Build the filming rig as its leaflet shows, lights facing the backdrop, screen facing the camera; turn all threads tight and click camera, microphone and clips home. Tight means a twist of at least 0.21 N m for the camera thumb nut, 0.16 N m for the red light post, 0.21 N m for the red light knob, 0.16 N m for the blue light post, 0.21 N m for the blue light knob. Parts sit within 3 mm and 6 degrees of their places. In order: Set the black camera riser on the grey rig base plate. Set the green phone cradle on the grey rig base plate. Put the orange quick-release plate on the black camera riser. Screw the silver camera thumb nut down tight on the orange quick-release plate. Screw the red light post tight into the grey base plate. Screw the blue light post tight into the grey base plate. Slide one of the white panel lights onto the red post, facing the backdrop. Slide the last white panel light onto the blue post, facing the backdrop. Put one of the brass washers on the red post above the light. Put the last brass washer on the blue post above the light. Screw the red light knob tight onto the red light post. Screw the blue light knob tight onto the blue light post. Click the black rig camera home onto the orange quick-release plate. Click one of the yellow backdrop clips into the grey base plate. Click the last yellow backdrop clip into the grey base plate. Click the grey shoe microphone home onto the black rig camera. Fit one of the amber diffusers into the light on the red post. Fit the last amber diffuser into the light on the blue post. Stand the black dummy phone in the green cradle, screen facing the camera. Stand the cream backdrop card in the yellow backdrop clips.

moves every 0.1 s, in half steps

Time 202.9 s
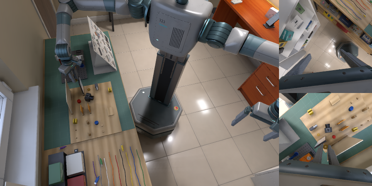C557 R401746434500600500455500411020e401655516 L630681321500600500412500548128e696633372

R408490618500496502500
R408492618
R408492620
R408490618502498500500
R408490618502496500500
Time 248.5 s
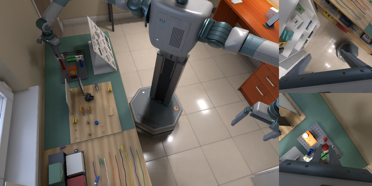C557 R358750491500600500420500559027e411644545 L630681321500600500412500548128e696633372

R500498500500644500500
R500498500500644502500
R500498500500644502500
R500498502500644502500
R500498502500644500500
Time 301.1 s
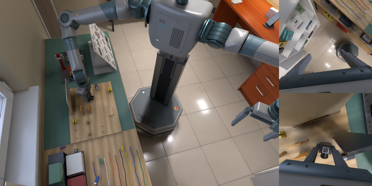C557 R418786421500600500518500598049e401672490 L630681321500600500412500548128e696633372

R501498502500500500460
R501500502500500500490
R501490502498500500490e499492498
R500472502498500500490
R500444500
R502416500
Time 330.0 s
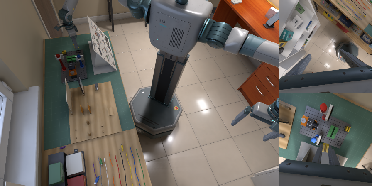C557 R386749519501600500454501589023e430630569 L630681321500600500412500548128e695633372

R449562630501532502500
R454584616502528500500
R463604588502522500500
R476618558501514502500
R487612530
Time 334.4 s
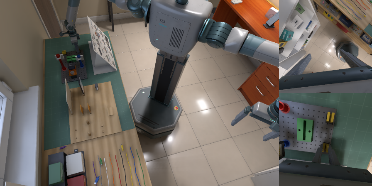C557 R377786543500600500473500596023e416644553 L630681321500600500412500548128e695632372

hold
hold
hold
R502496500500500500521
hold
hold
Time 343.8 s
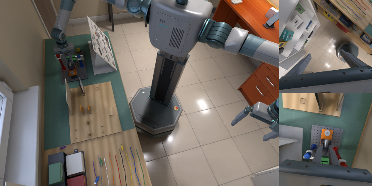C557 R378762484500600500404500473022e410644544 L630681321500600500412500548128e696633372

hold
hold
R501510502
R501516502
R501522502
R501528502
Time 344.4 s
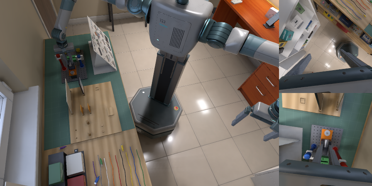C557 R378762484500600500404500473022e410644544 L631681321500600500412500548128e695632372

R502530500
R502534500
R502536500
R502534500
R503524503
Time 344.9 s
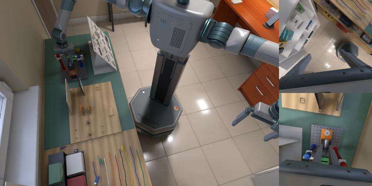C557 R378762484499600500404499473022e410644544 L631681321500600500412500548128e695632372

R503514503
R504506501
R504500501
R504498501
R502496500
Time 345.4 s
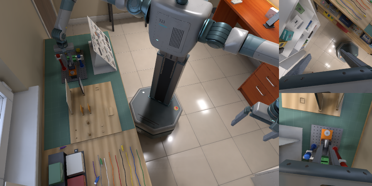C557 R378762484499600500404499473022e411644544 L630681321500600500412500548128e695633372

hold
hold
R502496500500500498532
hold
hold
hold
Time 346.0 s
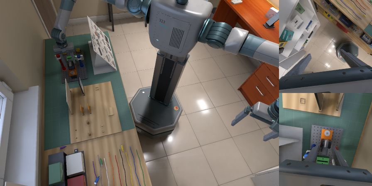C557 R378762484500600500404500473054e410644544 L630681321500600500412500548128e696633372

R501496502
R501482502
R504462501
R511440488500506500500e510484519
R520426470500516500500e507488514
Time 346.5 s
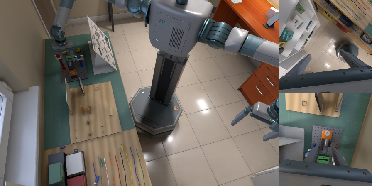C557 R379755483500600500403500475054e411641546 L630681321500600500412500548128e696633372

R538434435500534500500e497508495
R556452402500552500500
R570476379500562500500
R574488370500568500500
R575492366500570502500
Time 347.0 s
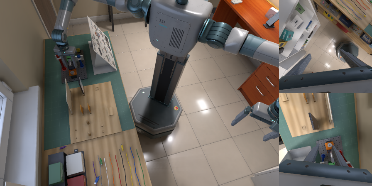C557 R391747461500600501401500515054e408647540 L630681321500600500412500548128e696633372

R577494368500570500500
R577494368498570500500
R576496368498570500500e475564389
R576500368500570500500e479562380
R576504368500570500500e486562369
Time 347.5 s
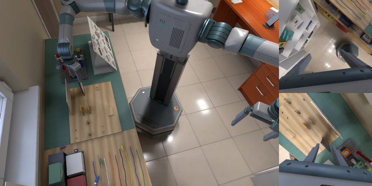C557 R405747435500600500418500558054e402661518 L630681321500600500412500548128e696633372

R574512370500570500500e495566365
R574522372500570502500e504566363
R573538375500568502500
R567556382498562501500
R555578406498550500500
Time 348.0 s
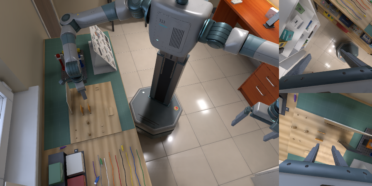C557 R421755404500600500460500592054e402676489 L630681321500600500412500548128e696633372

R541592432498538500500
R523588462498524500500
R510574484
R503544497
hold
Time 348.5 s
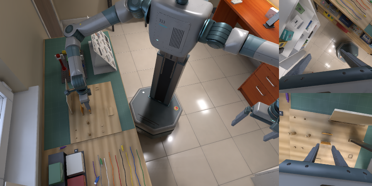C557 R426770397500600500473500596054e407687479 L631681321500600500412500548128e696633372

R500504502
hold
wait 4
R497498503
hold
hold
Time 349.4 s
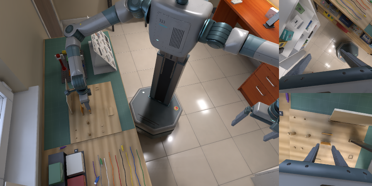C557 R425771397500600500473500596054e407687479 L631681321500600500412500548128e696633372

hold
R500498502500500500518
R500500502
R500512502
R498528501
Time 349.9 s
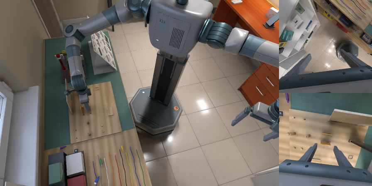C557 R425771397500600500473500596072e407687479 L631681321500600500412500548128e696633372

R498540501
R500540502
R500528502500502502500
hold
hold
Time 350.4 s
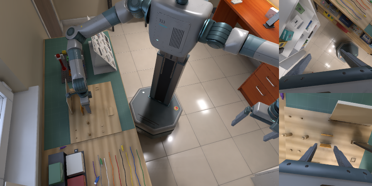C557 R425778397500600500474500596072e409690478 L630681321500600500412500548128e696633372

R500498502500500500500
hold
hold
R500500502500500500474
hold
hold
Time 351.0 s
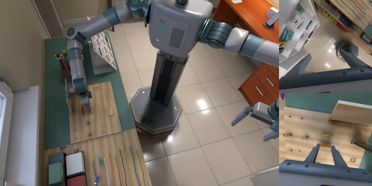C557 R425778397500600500474500596051e409690478 L631681321500600500412500548128e696633372

hold
R501488502
R501470504
R500446518500494500500
R497428547500486500500
R495420583500474500500
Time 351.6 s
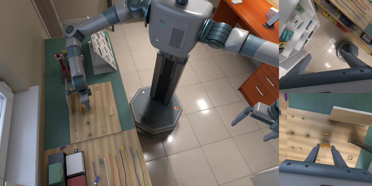C557 R425771400499600500471500596051e407687481 L631681321500600500412500548128e696633372

R491426617500464500500e467432605
R488434639500458500500e470424625
R485444649500454500500e480420637
R481446650500452500500e491418642
R475448650500450500500e501408642
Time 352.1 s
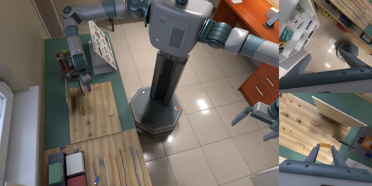C557 R422757427498600499443500582051e402671508 L630681321500600500412500548128e696633372

R465446648500450500500
R456444644500448500500
R444444639500448500500
R434442632500446500500
R421442623500446500500
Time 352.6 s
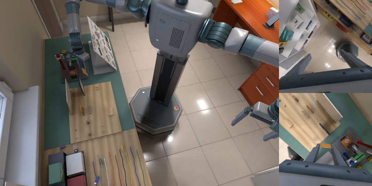C557 R413745457498600497417500555051e408648539 L630681321500600500412500548128e696633372

R409442616498446501500
R399442606498446501500
R388444599498448501500
R380446589500448502500e535458543
R374452581500448502500e525480533
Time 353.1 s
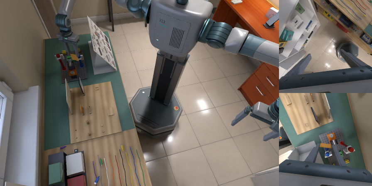C557 R391733480499600495402500519051e419631556 L630681321500600500412500548128e696633372

R367460575500448502500
R364472572498448500500
R367494565498452500500
R378522555498456501500
R403544543500466502500
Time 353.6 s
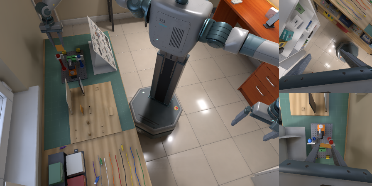C557 R363729495502600494401501483051e418633555 L630681321500600500412500548128e696632372

R440556527501478502500
R472548514
R492530506
R500512502500498502500
hold
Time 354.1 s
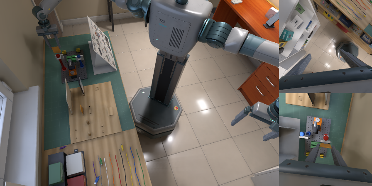C557 R355738499502600494404500474051e415637551 L630681321500600500412500548128e696632372

hold
hold
hold
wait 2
R504496499
hold
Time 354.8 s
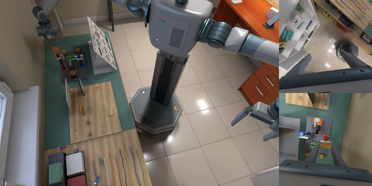C557 R355738499502600494404500473051e415637551 L630681321500600500412500548128e696632372

hold
hold
R501510504501500504500
R501520504500500508500
R503524505500500510500
R503516503498500510500
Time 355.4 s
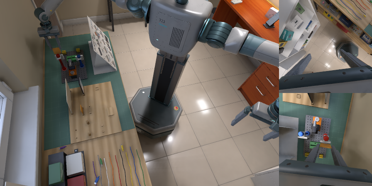C557 R355741499498600494404497473051e415636551 L630681321500600500412500548128e696632372

R504508499
R505504495
R505504497
R504506499
R506504501
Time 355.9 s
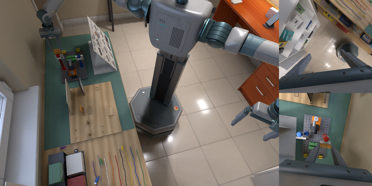C557 R356743498496600494404494473051e415636552 L630681321500600500412500548128e696632372

R508502502
R504500501501500496500
R500502500502500490500
R498506500
R498508500502500492500
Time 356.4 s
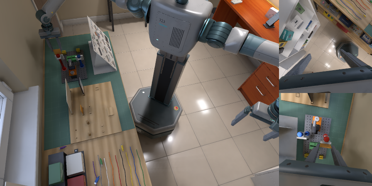C557 R356744498500600495404498473051e414638550 L630681321500600500412500548128e696632372

R500506500
hold
hold
hold
R501508502
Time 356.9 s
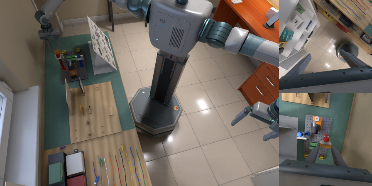C557 R355745498501600495404500473051e413639549 L630681321500600500412500548128e696632372

R501520502
R501534502
R500540500
R502536500
R502528500
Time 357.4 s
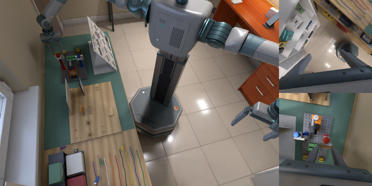C557 R355752498501600495404500473051e412641547 L630681321500600500412500548128e696632372

hold
hold
hold
R502500500500500500521
hold
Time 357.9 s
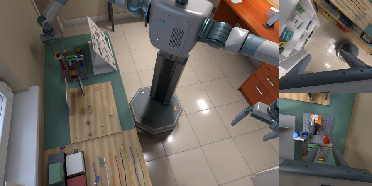C557 R355753498501600495404500473059e412642546 L630681321500600500412500548128e696632372

hold
hold
R501488502
R501472502
R510450494500496500500
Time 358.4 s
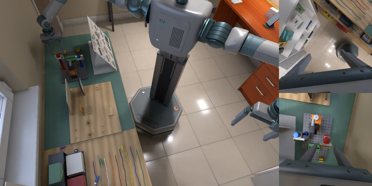C557 R355752498501600495404500473072e412641547 L630681321500600500412500548128e696632372

R525428479500488500500
R552426455500476500500
R578440432502464500500e510492517
R599462412502454500500e501504502
R606482400502448500500
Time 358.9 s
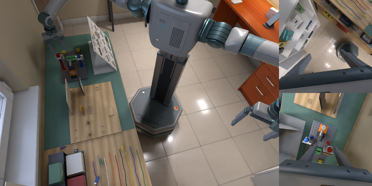C557 R369739486501600496412499452072e414638551 L630681321500600500412500548128e696632372

R605498395502446500500
R604506391500444500500
R598508390500444500500
R595508385500444500500
R588508381500444500500
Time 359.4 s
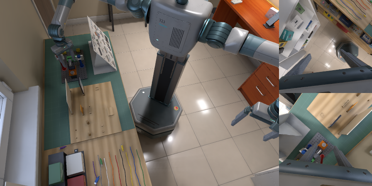C557 R389740461502600498439500421072e409644542 L630681321500600500412500548128e696632372

R581510375500444500500
R574510372502444500500
R566510368502444500500
R559512364500444502500e475568373
R553518363500446502500e481562364
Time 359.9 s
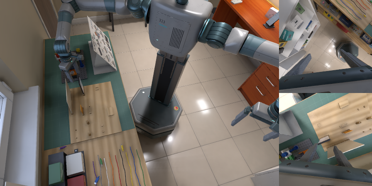C557 R404743433501600500476500403072e402660519 L630681321500600500412500548128e696632372

R547524363500446502500
R541532364500448502500
R536544367500448502500
R532562372500452502500
R526578389498458501500
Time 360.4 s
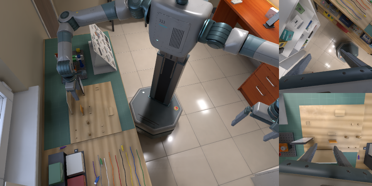C557 R411753404501600501514501401072e401672490 L630681321500600500412500548128e696633372

R520592414498468501500
R513592446498480501500
R506580473498490501500
R502558492
hold
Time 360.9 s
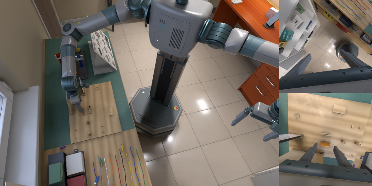C557 R414770394500600500527500404072e406682476 L631681321500600500412500548128e696633372

R499512504
hold
hold
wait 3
R497498503
hold
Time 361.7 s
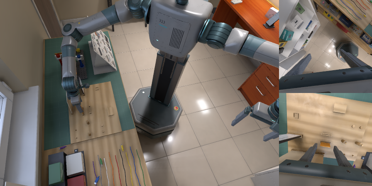C557 R413771394500600500526500404072e406683476 L631681321500600500412500548128e696633372

hold
hold
R500512502
R500528502
R500540502
R500540502
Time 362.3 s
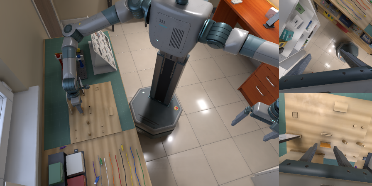C557 R413774394500600500526500404072e407684476 L631681321500600500412500548128e696633372

R500526502
hold
R500502502
hold
hold
R501498502500500500475
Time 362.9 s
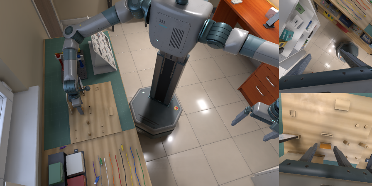C557 R413778394500600500526500404072e407686476 L631681321500600500412500548128e696633372

hold
hold
R500498502
R500490502
R500474502
R501446506
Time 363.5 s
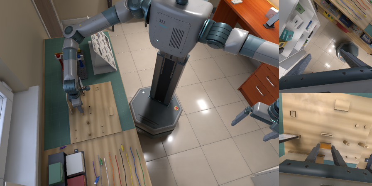C557 R413777394500600500526500404051e407685476 L630681321500600500412500548128e696633372

R501418513500504500500
R504398534500512500500
R506390561500522500500
R509398593500532500500
R510410615500540500500
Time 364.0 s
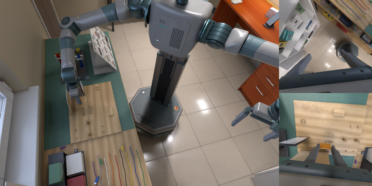C557 R414757402499600499516499401051e402676486 L631681321500600500412500548128e696633372

R508426631502546500500
R508440640502550500500
R505450643502554500500
R500460646502556500500
R494464649502556500500
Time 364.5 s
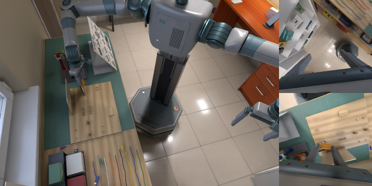C557 R415744431497600500479499402051e401664514 L630681321500600500412500548128e696633372

R487470649502556500500
R477472649502556500500
R469472647502556500500
R461472645502556500500
R454474641501556502500
